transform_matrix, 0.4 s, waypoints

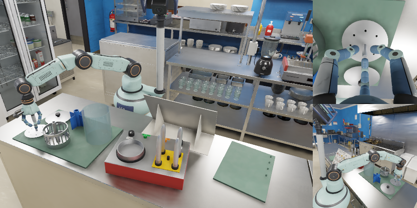R 612 -301 67, 0 0 -100, -46 -89 0, 29, tips 0 -23 147, 19 11 146, -19 11 146. Base. Camera 1299 770 852, -79 -34 -50, -41 91 3
matrix: 0.888 -0.459 0.001 0.612 -0.459 -0.888 0.005 -0.301 -0.002 -0.004 -1.000 0.067; gripper: 0.029; thumb: 0.000 -0.023 0.147; index: 0.019 0.011 0.146; middle: -0.019 0.011 0.146
base: 0.000 0.000 0.000

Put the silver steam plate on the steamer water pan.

matrix: 0.888 -0.459 0.001 0.612 -0.459 -0.888 0.004 -0.301 -0.001 -0.004 -1.000 0.062; gripper: 0.021; thumb: 0.000 -0.018 0.147; index: 0.015 0.009 0.146; middle: -0.015 0.009 0.146
